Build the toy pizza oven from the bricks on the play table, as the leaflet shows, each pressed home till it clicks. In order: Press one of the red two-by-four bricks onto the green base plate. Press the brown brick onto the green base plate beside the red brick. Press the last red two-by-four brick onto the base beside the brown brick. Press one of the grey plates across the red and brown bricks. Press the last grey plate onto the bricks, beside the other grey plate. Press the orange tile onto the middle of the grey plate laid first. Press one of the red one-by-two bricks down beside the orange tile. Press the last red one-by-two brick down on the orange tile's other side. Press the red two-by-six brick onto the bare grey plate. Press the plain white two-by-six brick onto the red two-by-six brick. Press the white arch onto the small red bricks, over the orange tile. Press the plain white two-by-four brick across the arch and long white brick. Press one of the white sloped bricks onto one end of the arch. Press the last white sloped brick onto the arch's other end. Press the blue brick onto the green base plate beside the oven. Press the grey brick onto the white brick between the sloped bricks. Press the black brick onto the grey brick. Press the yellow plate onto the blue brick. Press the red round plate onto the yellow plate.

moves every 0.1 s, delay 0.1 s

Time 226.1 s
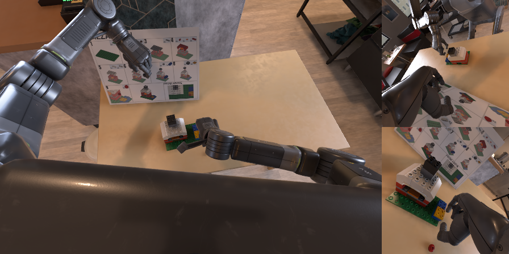C566 R516659305500600499488501599017t517525607i517569608m506544571r490539562l478540555e597611265 L456629364500600500419500558017t516476607i517431608m506457574r490459566l479461559e410579310 E505566

R517515467501515500500r500500502
R511518478501510500500l501499503
R505517489500505500500r500501501
R502510496r500501501
R501503499r500501501l500500501
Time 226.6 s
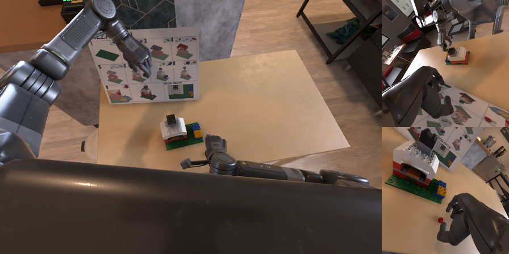C566 R521667296499600500504500600017t517525606i517569608m506544574r490539564l479539558e598614255 L456628364500600500419500558017t516476607i517431608m506457574r490459566l479461559e410579311 E505566

Rr500501501
Rr500501502
hold
hold
hold
R500499500
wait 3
R501505500501499500500t500505500i500495500
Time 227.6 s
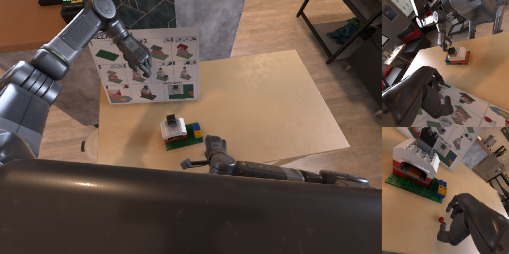C566 R521667296500600499504501600017t517525606i517569608m506544574r491541566l479539559e598614255 L456628364500600500419500558017t516476607i517431608m506457574r490459566l479461559e410579311 E505566

R502510500
R502511499500499499500i501495500
R501508500i501495500
Ri501495500
Rt500502500i500495500
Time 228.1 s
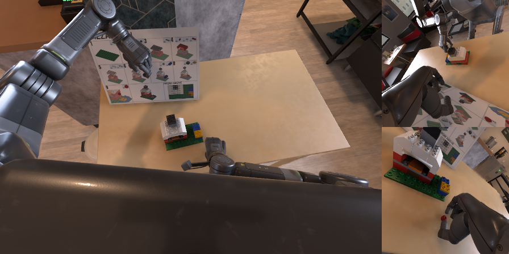C566 R522672296501600500502500600008t517530606i518561608m506544574r491541566l479539559e598614254 L456628364500600500419500558017t516476607i517431608m506457574r490459566l479461559e410579311 E505566

Rt500503500i500495500
Rt500504500i500495500
Rt501504500i501495500
Rt501500499i501498498
Rt501502498i501496497m500500498r499500497l500501498
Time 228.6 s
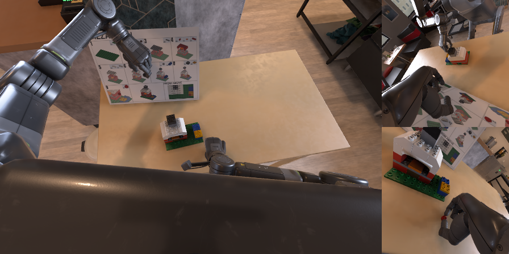C566 R522671296501600500502500600004t517532607i518558609m506544574r491541566l479539559e598614254 L456628364500600500419500558017t516476607i517431608m506457574r490459566l479461559e410579311 E505566

Rm500500497l501500497
R500500499t500504498m500500497r500500497l501500497
Rm500500497r500500497l500500498
hold
Ri501495498m500500497r500500497l500501498
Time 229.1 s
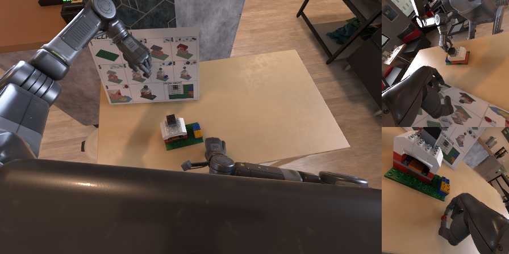C566 R522671296501600500502500600004t518533606i518559609m506544569r490540562l479539556e598614254 L456628364500600500419500558017t516476607i517431608m506457574r490459566l479461559e410579311 E505566

R501496500
R501491500e502497504
R500485500m500500498r500501499l500501499e503497505
R500482499e502498504
R501487499
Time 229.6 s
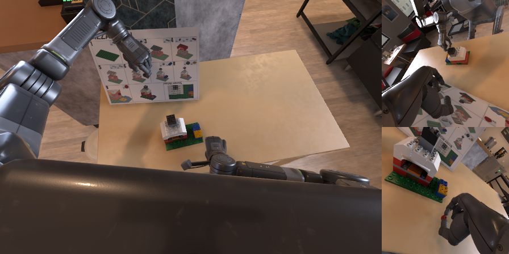C566 R522666296500600500502500600004t518533606i519558609m506544566r490541560l478541554e599613256 L456629364500600500419500558017t516476607i517431608m506457574r490459566l479461559e410579311 E505566

hold
hold
hold
R497492504
R492484511
R485482520500500501500
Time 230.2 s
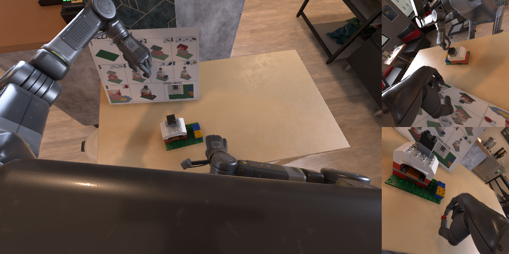C566 R521663297501600500502500600004t518533606i519558609m506544566r490541559l478541554e597614258 L456628364500600500419500558017t516476607i517431608m506457574r490459566l479461559e410579311 E505566

R480484528
R479490530e477502524
R480496528500501501500e478501522
R487505518
R495510507
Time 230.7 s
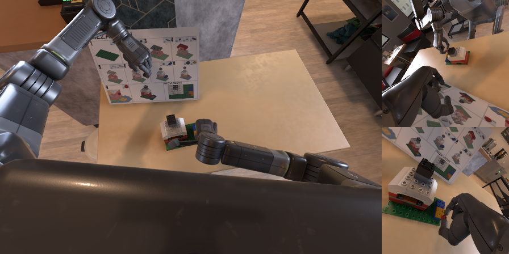C566 R511658311499600499503501600004t518533606i519558609m506544566r490541559l478541554e587615268 L456628364500600500419500558017t516476607i517431608m506457574r490459566l479461559e410579311 E505566

R499508501t499502499
hold
hold
hold
hold
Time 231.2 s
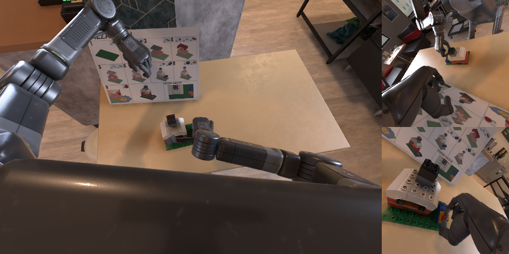C566 R510661313499600500503500600004t517533607i519558609m506544566r490541559l478541554e587615267 L456628364500600500419500558017t516476607i517431608m506457574r490459566l479461559e410579311 E505566

R502500499
R503502499500500499500
R502503499
R501503499
hold
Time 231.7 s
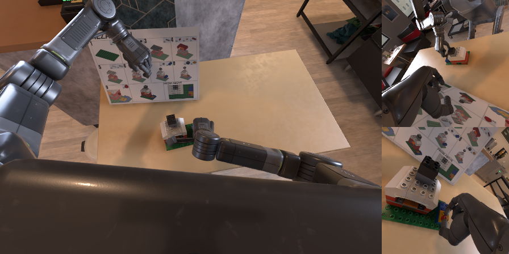C566 R511662312500600500503500600004t517533607i519558609m506544566r490541559l478541554e587615267 L456628364500600500419500558017t516476607i517431608m506457574r490459566l479461559e410579311 E505566

R500501499
hold
hold
R501500499
hold
hold
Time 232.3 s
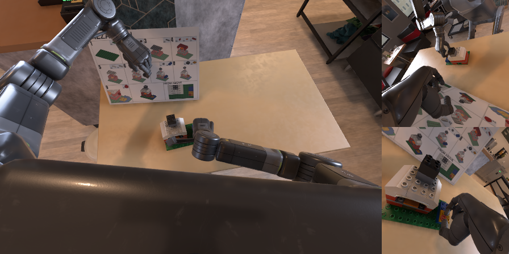C566 R510663312500600500503500600003t517533607i519558609m506544566r490541559l478541554e587615267 L456628364500600500419500558017t516476607i517431608m506457574r490459566l479461559e410579311 E505566

R501502499
R501505499
R502506498
R502507498499500499500
hold
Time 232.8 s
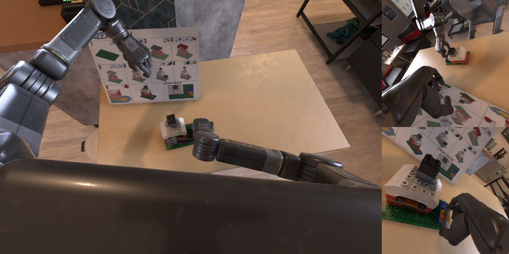C566 R511663313499600500503500600003t517533606i519558608m506544566r490541559l478541554e587615267 L456628364500600500419500558017t516476607i517431608m506457574r490459566l479461559e410579311 E505566

hold
R501504499
R501502499500500500500
R501501499
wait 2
R501500499
R501499499500499500500
R501501500500498500500
R501502499
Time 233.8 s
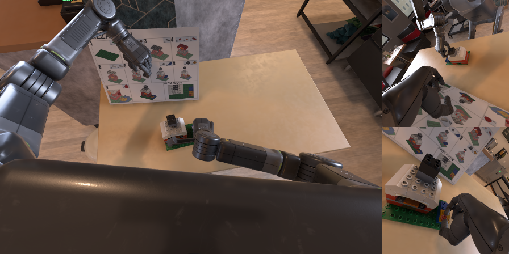C566 R511663312500600500502500600003t517533607i519558608m506544566r490541559l478541554e587615267 L456628364500600500419500558017t516476607i517431608m506457574r490459566l479461559e410579311 E505566

R502505499
R502508498499500499500
R503510498
R503511497
hold
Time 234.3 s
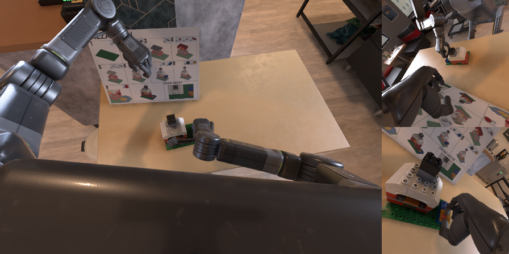C566 R511664313500600500501500600004t517533607i519558607m506544566r490541559l478541554e587615267 L456628364500600500419500558017t516476607i517431608m506457574r490459566l479461559e410579311 E505566

R502509497
R502505498
R501502498
R501501499
hold
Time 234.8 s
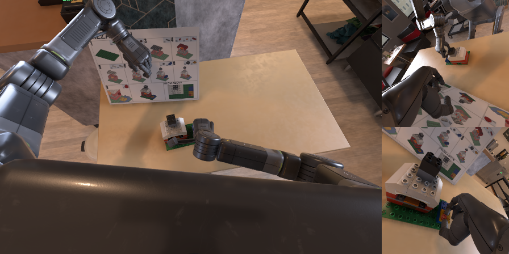C566 R511664312500600499501501600004t517533607i519558608m506544566r490541559l478541554e587615266 L456628364500600500419500558017t516476607i517431608m506457574r490459566l479461559e410579311 E505566

R501502499500500500500
hold
hold
R504505498e503498501
R507507497499500499500
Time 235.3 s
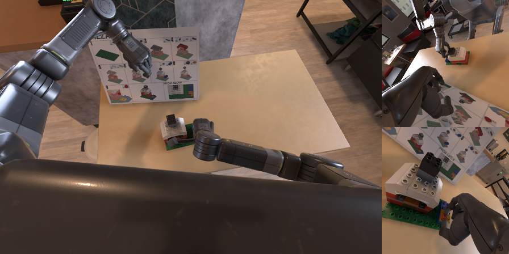C566 R511664313500600500501500600004t517533607i519558608m506544566r490541559l478541554e587615266 L456628364500600500419500558017t516476607i517431608m506457574r490459566l479461559e410579311 E505566

R508509496
R507511496
R507511496498501498500
R506510496498501498500
R505507497
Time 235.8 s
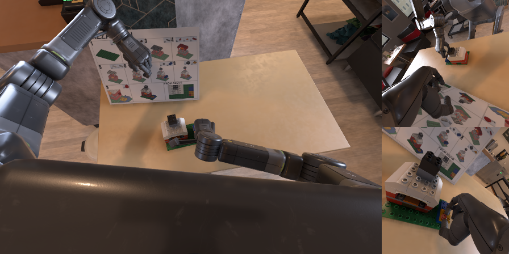C566 R512664313500600500501500600004t517532607i519558606m506544566r490541559l478541554e589615267 L456628364500600500419500558017t516476607i517431608m506457574r490459566l479461559e410579311 E505566

R504503498499500499500
hold
R503503499
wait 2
R503505498
R504507497
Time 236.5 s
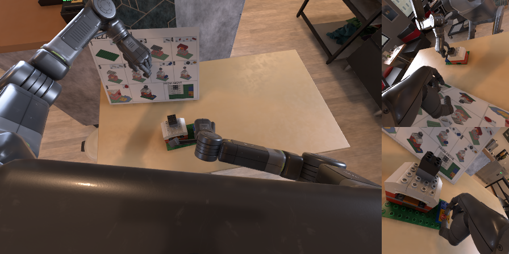C566 R512664312500600500501500600004t517532607i519557607m506544566r490541559l478541554e589615266 L456628364500600500419500558017t516476607i517431608m506457574r490459566l479461559e410579311 E505566

R505510497498501499500
R505513496
R505514496
R505515495498500498500
hold
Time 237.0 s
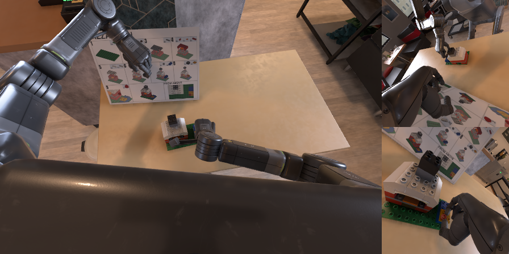C566 R512665313500600500502500600003t516533607i519557605m506544566r490541559l478541554e589615266 L456628364500600500419500558017t516476607i517431608m506457574r490459566l479461559e410579311 E505566

hold
R505510495
R504507496
R503504497498500499500
R503503497
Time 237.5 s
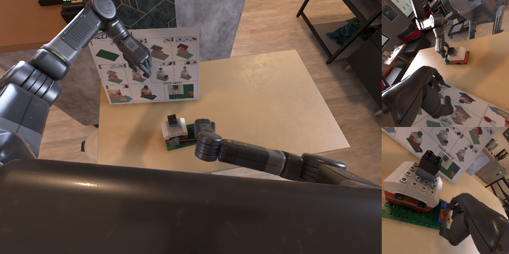C566 R512664312500600500502500600003t516533607i519557605m506544566r490541559l478541554e589615266 L456628364500600500419500558017t516476607i517431608m506457574r490459566l479461559e410579311 E505566

R503503497
hold
R502503498
hold
hold
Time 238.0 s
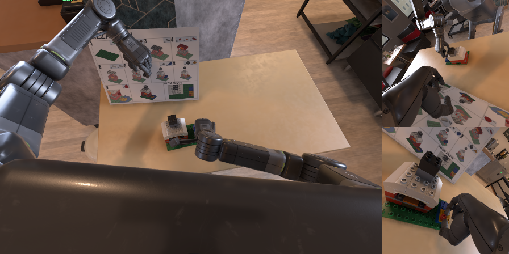C566 R512664312500600499502501600003t516533607i519557607m506544566r490541559l478541554e589615266 L456628364500600500419500558017t516476607i517431608m506457574r490459566l479461559e410579311 E505566

R502501498t500501500i500499500
R502498498t500499500i500501500
R502494498t500498500i500501500
R501491499t500497500i500502500e501497504
Rt500498500i499504500m500500502r500500502l500500501
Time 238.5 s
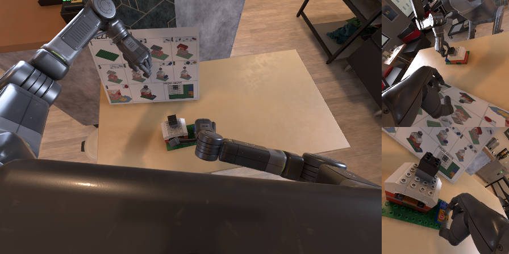C566 R513663312501600498502502600005t516531607i519558607m506544566r490541559l478541554e589615266 L456628364500600500419500558017t516476607i517431608m506457574r490459566l479461559e410579311 E505566

R501497500t501500500i499504501m500499505r500500503l501498503
Ri499503501m500500506r500500503
Rm500500505r500500503l501499503
R500499499t500498499i499503500m500500503l500500502
R499498499501499499500t500497500i499504500m500500502r500500502l500500502
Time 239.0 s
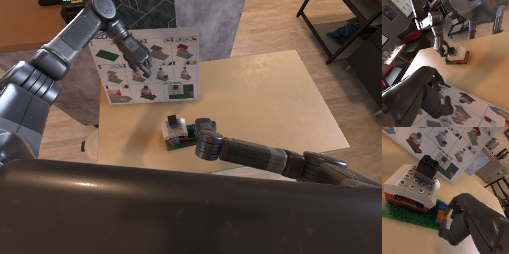C566 R513662312501600498502502600007t517531607i518562608m507544572r490541563l479539557e589614267 L456629364500600500419500558017t516476607i517431608m506457574r490459566l479461559e410579311 E505566

R499497499501497497500t500497500r500500502l500500502
R498496499502494493500
R496497498502491489500r500499501
R494499498502490487500m500500501
R494499498502490487500
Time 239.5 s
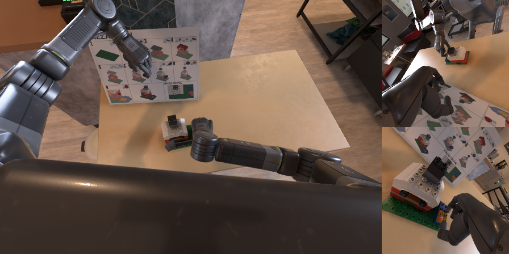C566 R511661312513599502491499600013t517527607i517566608m507544574r490541566l479539559e586614270 L456629364500600500419500558017t516476607i517431608m506457574r490459566l479461559e410579311 E505566

R495500498502490488500
R497500499502491489500
R498500498501495493500
R500499499
hold
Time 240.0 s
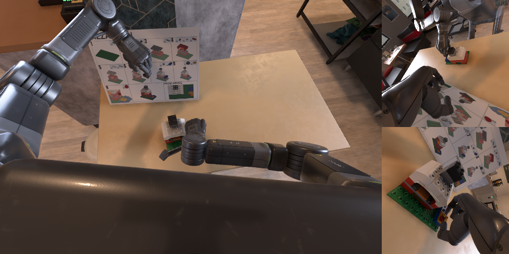C566 R510661311530595507477500597013t517527607i517566608m507544574r490540566l479539559e580614275 L456629364500600500419500558017t516476607i517431608m506457574r490459566l479461559e410579311 E505566

hold
R501502499500503501500t500503500i500498500
R501505498500506501500t500503499i500497499m500500499e495502499
R501505498501505500500t500502500i500498500m499500500
R501504499t500501499i500498499m500500499
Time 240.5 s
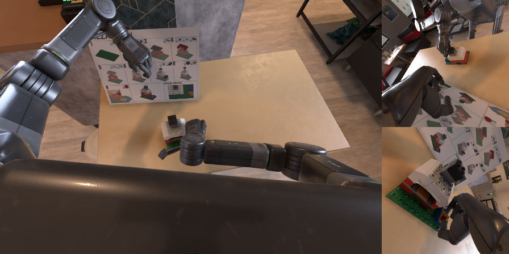C566 R510662311530595506483500599009t517530606i518564608m506543574r490540566l479539559e579614274 L456629364500600500419500558017t516476607i517431608m506457574r490459566l479461559e410579311 E505566

R501502499500501500500t500501500i500499500m500500501
Ri500498499m500500499
Ri500500501m500500501
Rt500499500
Rt500502500i500498500m500500501
Rt500504500i500495500
hold
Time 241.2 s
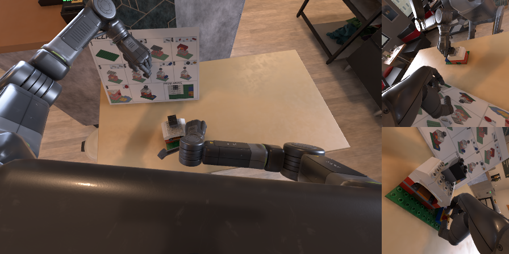C566 R510663311530595505484500599007t517531606i518562608m506543574r490540566l479539559e578614274 L456629364500600500419500558017t516476607i517431608m506457574r490459566l479461559e410579311 E505566

Rt500503500i500495500
Rt500499500i500499499
Rt501500499i501497498m500500498r500500499l500500499
Rt501501498i501497498m500500497r500500497l500500497
Rt500503498i500497499m500500497
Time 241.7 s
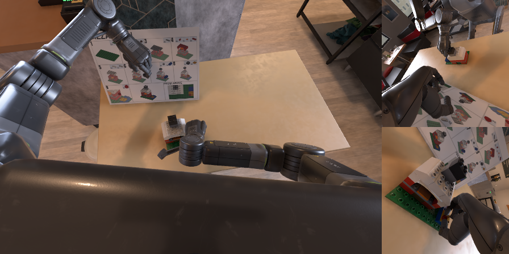C566 R510663311530595505484500599004t518533606i519559608m506543573r490540565l479539558e578614274 L456629364500600500419500558017t516476607i517431608m506457574r490459566l479461559e410579311 E505566

Ri500497499m500500497r500500497
Rm500500497r500500497l501501498
Rm500500497l501501498
Rm500500497r500501498
Rl500501498
hold
Rm500501499r499501499
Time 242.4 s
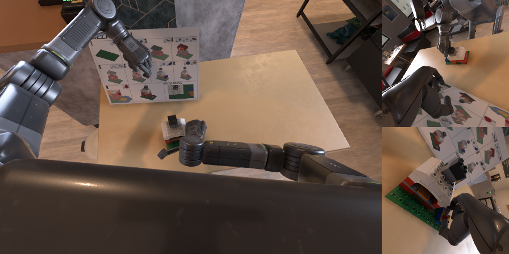C566 R510663311530595505484500599003t517533606i518559608m506543567r491541560l479541554e579614274 L456629364500600500419500558017t516476607i517431608m506457574r490459566l479461559e410579311 E505566

hold
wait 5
R501497499
R502496499500500501500
R502495499499500507500
R503496499499500512500
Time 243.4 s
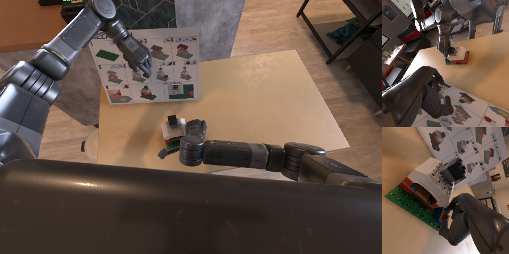C566 R510662311527596505484500599004t517533606i518559608m506544566r490542559l479541553e580614273 L456629364500600500419500558017t516476607i517431608m506457574r490459566l479461559e410579311 E505566

R504497499498500516500
R504499500498500518500
R504499500498500519500
R504500499498500519500e529492488
R504500500498500518500
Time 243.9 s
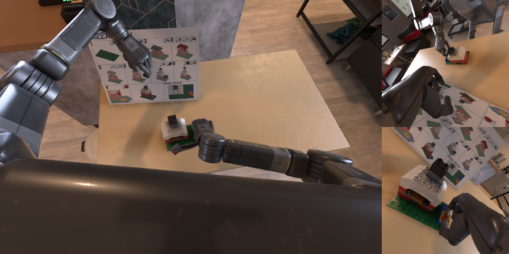C566 R511662311498600502485498599004t517533606i518559608m506544566r490542559l479541553e591613268 L456629364500600500419500558017t516476607i517431608m506457574r490459566l479461559e410579311 E505566

R503501500498499517500
R503500500498500513500
R502500499499500508500
L500499499
R501499500500500501500
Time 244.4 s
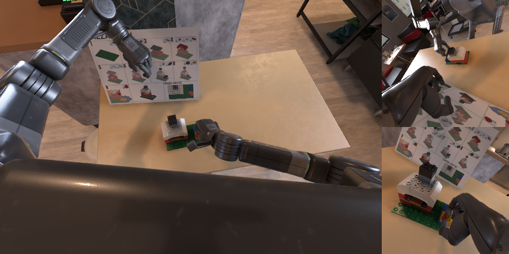C566 R511662311476597499485497599004t517533606i518559608m506544566r490542559l479541553e602609263 L456628364500600500419500558017t516476607i517431608m506457574r490459566l479461559e410579311 E505566

R501499500
hold
R500500499501500500500
R500500499504500500500
R500500499507500500500
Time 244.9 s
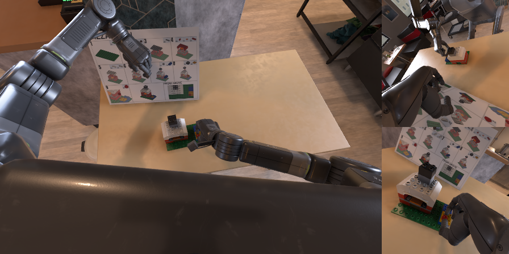C566 R511662311475597501485495599004t517533606i518559608m506544566r490542559l479541553e602609262 L456628364500600500419500558017t516476607i517431608m506457574r490459566l479461559e410579311 E505566

R500500499
R500500499502500500500
hold
hold
R500500500
R500501500
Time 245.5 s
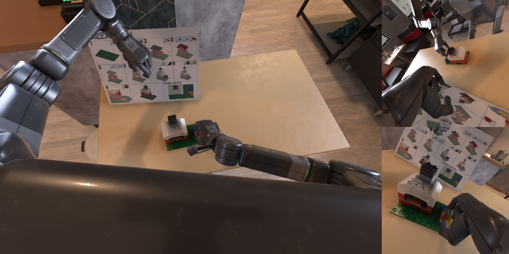C566 R511663311475597506485490598004t517533606i518559608m506544566r490542559l479541553e602610260 L456628364500600500419500558017t516476607i517431608m506457574r490459566l479461559e410579311 E505566

R501501499
R501501499
hold
hold
hold
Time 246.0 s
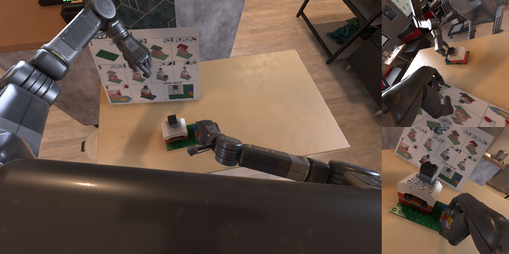C566 R511663312475597506485490598004t517534606i518559608m506544566r490542559l479541553e602610260 L456628364500600500419500558017t516476607i517431608m506457574r490459566l479461559e410579311 E505566

R500502499
R501503499
R501504499
R501505499
R501505498
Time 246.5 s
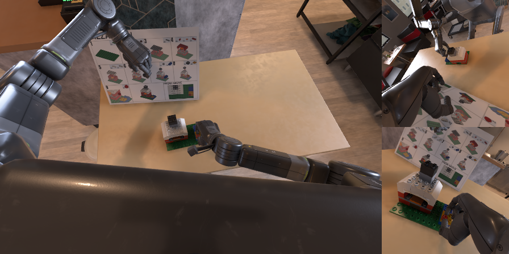C566 R511664312475597506485490598004t517534606i518559608m506544566r490542559l479541553e602610260 L456628364500600500419500558017t516476607i517431608m506457574r490459566l479461559e410579311 E505566

R502505498
R502505498499500499500
hold
R501502499
R501500499500500500500
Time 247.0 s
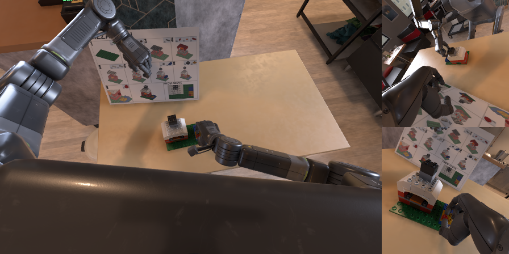C566 R511664312475597506484490598004t517534605i518560607m506544566r490542559l479541553e602610260 L456628364500600500419500558017t516476607i517431608m506457574r490459566l479461559e410579311 E505566

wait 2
Rt500501500
R500500499i500499500
Rt500499500i500501500
Rt500498500i500502500
Rt500497500i500503500
R501499499t500497500i500503500
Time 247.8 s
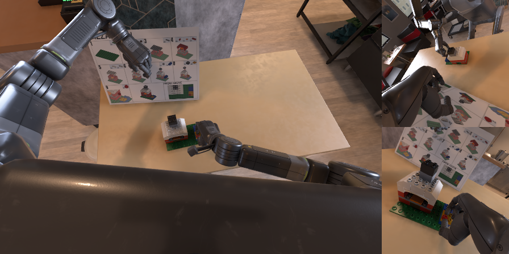C566 R511664311475597506484490598005t517533606i518560608m506544566r490542559l479541553e602610259 L456628364500600500419500558017t516476607i517431608m506457574r490459566l479461559e410579311 E505566

Rt500494501i499507500m500500501r500500501l500500501
Rt500496500m500499504r500499503l500498503
R500499500t500497500i499504500m500500505r500498503
Rm500500505r500498503l501498503
Rm500500504r500500502l501499502
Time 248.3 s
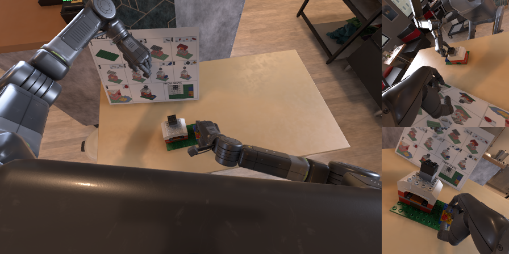C566 R511664311475597506484490598015t517527606i517568608m506544571r490540562l478539556e602610259 L456628364500600500419500558017t516476607i517431608m506457574r490459566l479461559e410579311 E505566

Rr500500502
R501497499r500500502l500500502
R501492499m500500501r500500502
R501488500e502496505
R500491500l500501501e501497505
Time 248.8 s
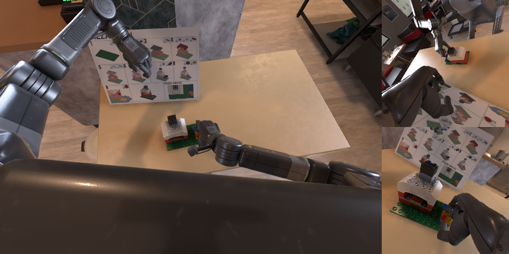C566 R511662311475597506484490598015t517526606i517568608m506544574r490540565l479538559e602610260 L456628364500600500419500558017t516476607i517431608m506457574r490459566l479461559e410579311 E505566

R500496499e500499502
Re500500501
hold
R501498499t500497500i500503500
R506488498500498498500t499491501i499508500
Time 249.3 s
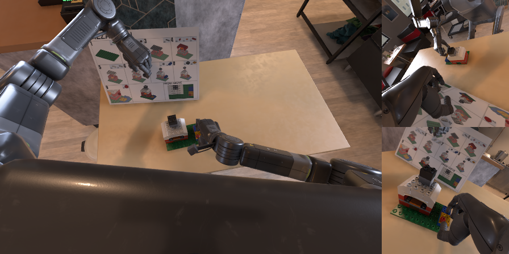C566 R511661311475597506484490598015t517526606i517568608m506544574r490540566l478539560e602609261 L456628364500600500419500558017t516476607i517431608m506457574r490459566l479461559e410579311 E505566

R514477497500494496500t498491501i499508500
R529471495499487492500
R542471492499481489500
R548476490500478487500t500499500e544449504
R547485489500479487500
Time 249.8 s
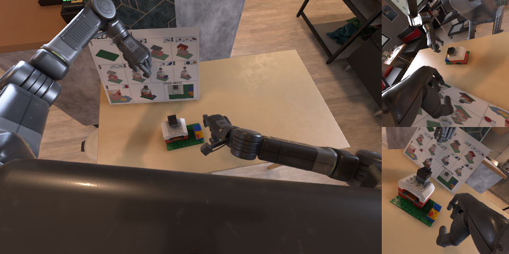C566 R522650309485599502467494594028t516517607i516576608m506544574r490540566l478539560e614598263 L456628364500600500419500558017t516476607i517431608m506457574r490459566l479461559e410579311 E505566

R534498492500485490500
R519507495500491494500
R508507498
R503503499500498500500
hold
